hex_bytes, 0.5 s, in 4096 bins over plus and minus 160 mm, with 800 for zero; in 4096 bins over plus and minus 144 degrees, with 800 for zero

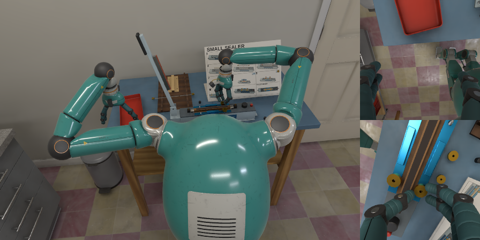R 165 728 962, -1 100 -1, -48 0 88, 17, tips 0 -18 146, 12 17 147, -12 17 147. L -311 652 767, 0 100 0, 100 0 -8, 126, tips 0 75 145, 12 -74 147, -12 -74 147. Base. Camera 826, -5 66 75, 100 8 0

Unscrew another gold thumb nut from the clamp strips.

81580A801800803B89DC2800800800800800800800800800800800800800800800000800800800800800800800800800800800800
